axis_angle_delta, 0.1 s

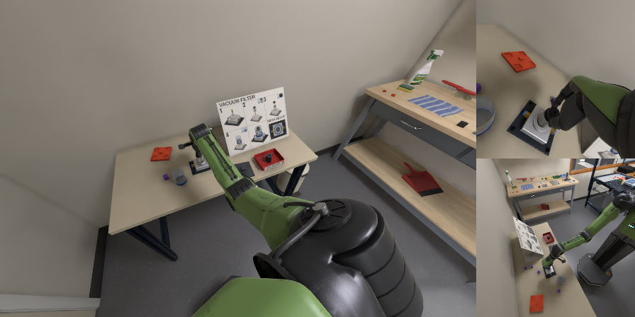R 688 -243 950, 0 0 -100, 97 -22 0, 10, tips 11 28 126, 18 63 126, 6 44 70, -10 41 62. Head -38 48. Camera 112 -49 1544, 53 -41 -74, -62 -79 0

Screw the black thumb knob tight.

position: 0.0 0.0 0.0; rotation: -0.68 0.37 -0.64 0.2; gripper: 0.0; thumb: 0.6 1.2 -0.4; index: -0.1 -1.1 -0.3; middle: 0.0 0.0 0.0; ring: 0.0 0.0 0.0
head: 0.2 0.0
